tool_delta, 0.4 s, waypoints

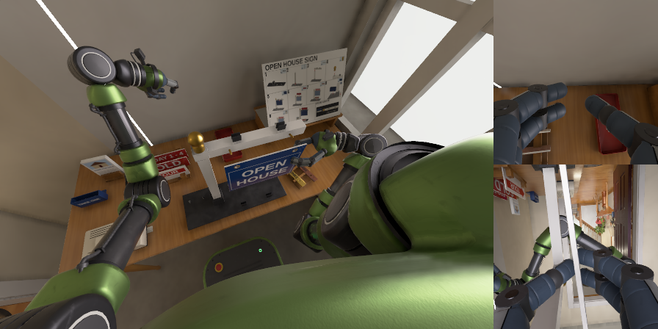R 155 448 305, -91 17 -39, 40 1 -92, 0, tips 0 -7 145, 12 7 146, -12 8 146. L -290 368 540, -3 78 63, 97 -12 20, 18, tips 0 18 146, 12 -17 147, -12 -17 146. Base. Camera 1420, 0 85 53, 100 0 0

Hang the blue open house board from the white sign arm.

R454517501495497505500t500524487i500481489m500479488 L500500500500500500501t500500500i500500500m500500500 B500500500
